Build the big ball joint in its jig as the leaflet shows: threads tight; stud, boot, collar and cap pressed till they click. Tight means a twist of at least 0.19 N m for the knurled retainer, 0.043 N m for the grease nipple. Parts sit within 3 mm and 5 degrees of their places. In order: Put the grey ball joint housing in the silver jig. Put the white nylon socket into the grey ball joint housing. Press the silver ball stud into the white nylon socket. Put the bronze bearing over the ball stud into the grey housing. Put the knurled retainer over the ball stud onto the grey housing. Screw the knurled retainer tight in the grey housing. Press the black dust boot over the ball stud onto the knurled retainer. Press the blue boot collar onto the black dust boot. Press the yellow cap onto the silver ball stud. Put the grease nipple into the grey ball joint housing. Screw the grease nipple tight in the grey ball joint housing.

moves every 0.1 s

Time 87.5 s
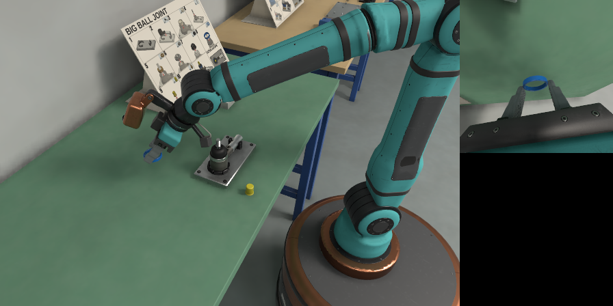C541 R449654429440580504494500400047

R556462503500495500500
R560468503500495500500
R562473503499495500500
R563477503500495500500
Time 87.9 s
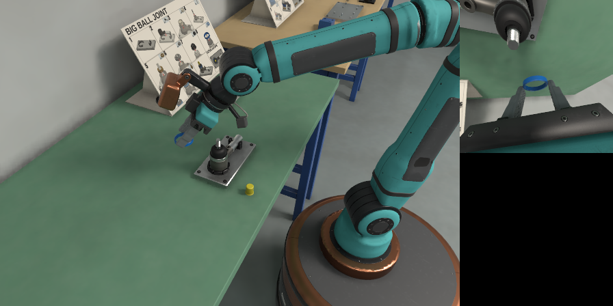C541 R471643430440580499501500400047

R560482503500495500500
R554488502500496500500
R540498502500497499500
R524506501
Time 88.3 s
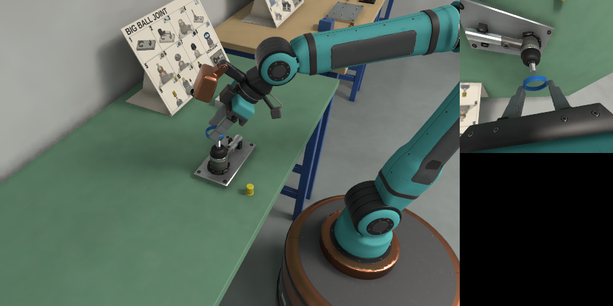C541 R489640432440580497506500400047

R511508500
hold
hold
hold
R500504499
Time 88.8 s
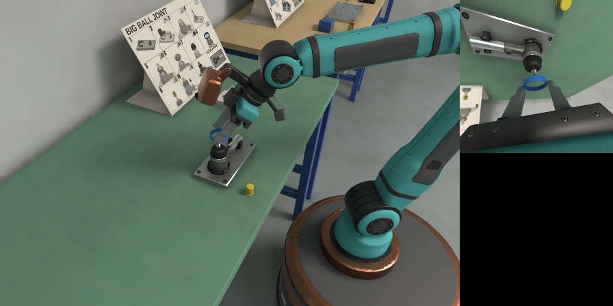C541 R490642432440580497506500400047

R499510499
R499519499
R500524500
R501523500
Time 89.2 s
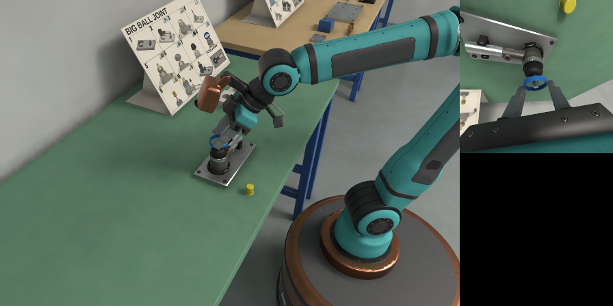C541 R490648432440580497506500400047

R501519500
R501513499
R501510499
R501508499
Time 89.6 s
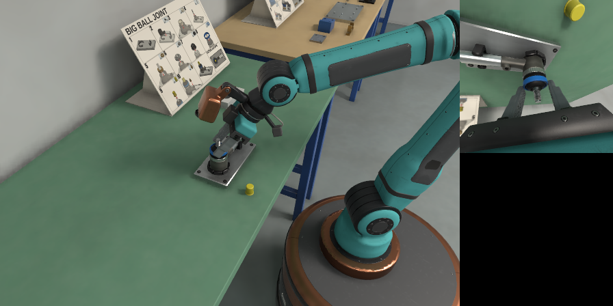C541 R490654432440580497506500400047

R501507500
R501505500
hold
hold
R501501500
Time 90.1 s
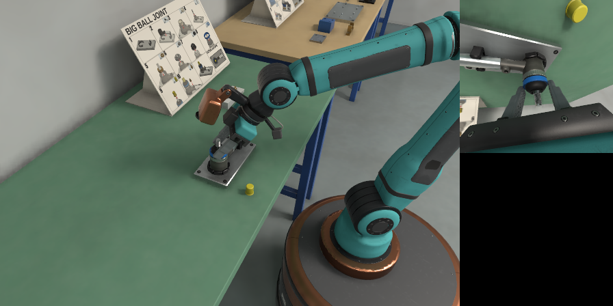C541 R490655432440580496506500400047

R501500500500500499514
R501500500500500500512
R501499500500500500500
hold
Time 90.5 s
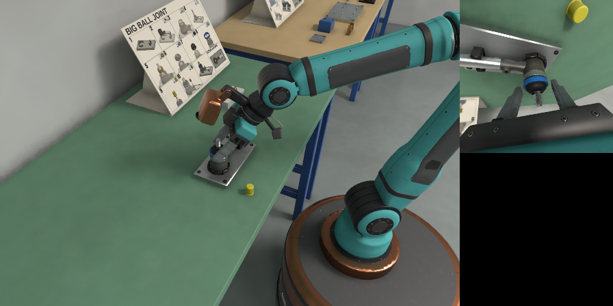C541 R490655432440580496506500400059

hold
R501499499
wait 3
R501489499500500500503
R502478498500499500494
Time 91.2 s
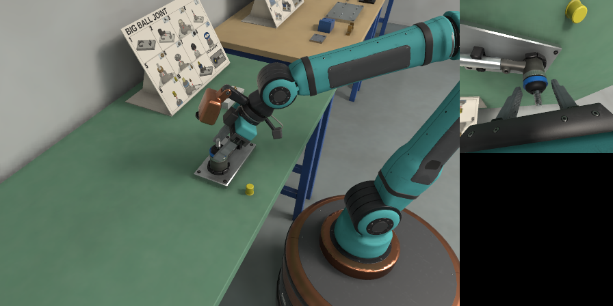C541 R490654431440580496506500400062

R507466494500497499500
R512463489500495499493
R520472480500494499500
R528488473500493499493
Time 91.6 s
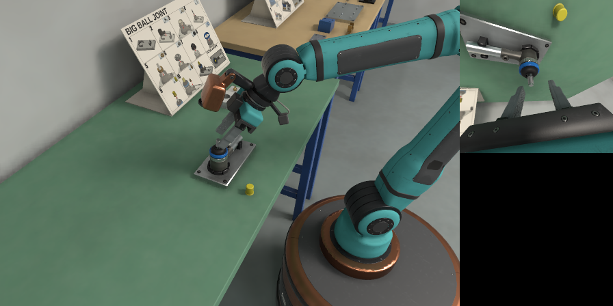C541 R494643428441581493511500401048

R534510468500493498500
R536527466501492498494
R533540469500492498500
R527545474500492498500
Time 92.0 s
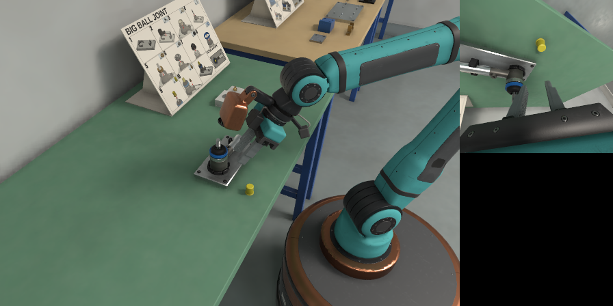C541 R506650417443582489520501402035

R518541482500494498500
R510532490500496499500
R505518495
R502508498499499499503
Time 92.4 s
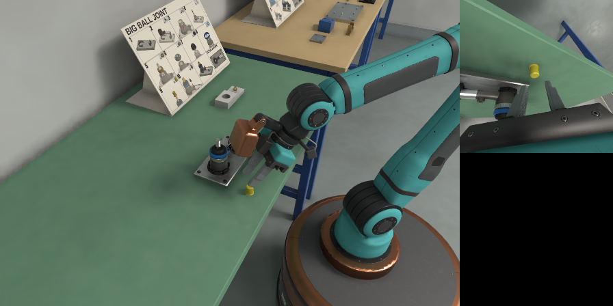C541 R511662412445582486526500403035

hold
R500500500500500500495
hold
hold
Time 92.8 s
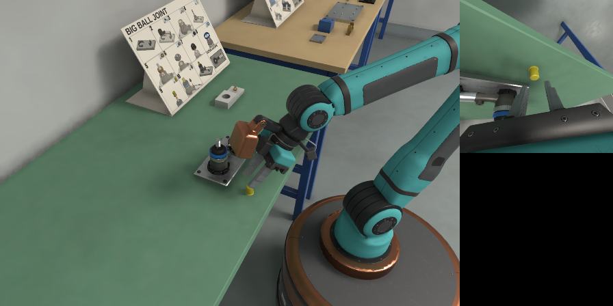C541 R511663412446583485526500403033

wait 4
R500499499
hold
hold
R500500499
hold
hold
R499505500500500500503
R498510500500500500497
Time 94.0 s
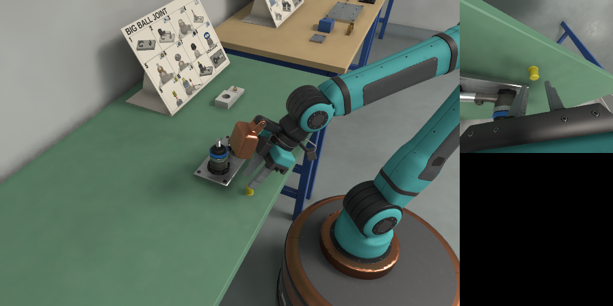C541 R510664412445583485526500403036

R498516499
R499517499
R500514499
R500509500
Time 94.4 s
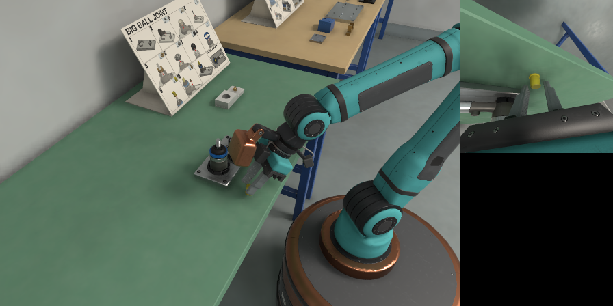C541 R510670412446583485526500403030

hold
R500501499
hold
R501499499500500500470
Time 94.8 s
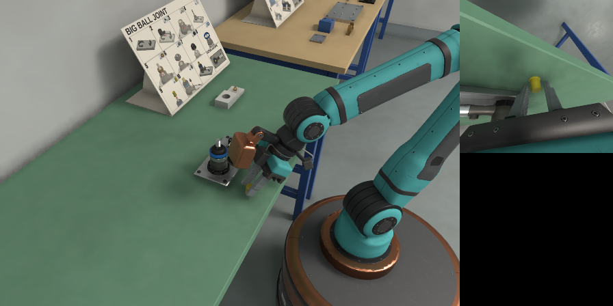C541 R510671412446583485526500403030

R501499500
hold
hold
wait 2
R500490500500501500500
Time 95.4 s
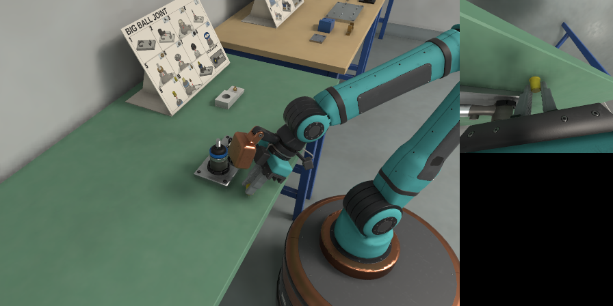C541 R510671412446583485526500403019

R499479501500502500500
R495464505500504500500
R490454510500506500500
R482449518500507500500
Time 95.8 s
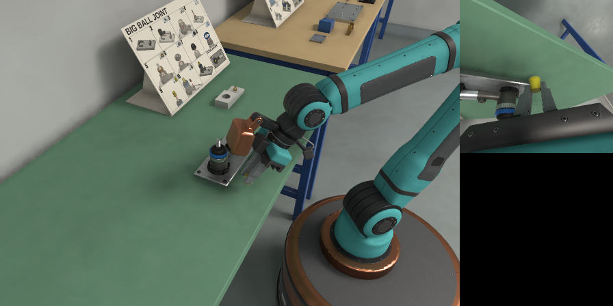C541 R508660414445583487522500402019

R476449524500508500500
R470454530501508500500
R468459532501508500500
R469470531501507500500
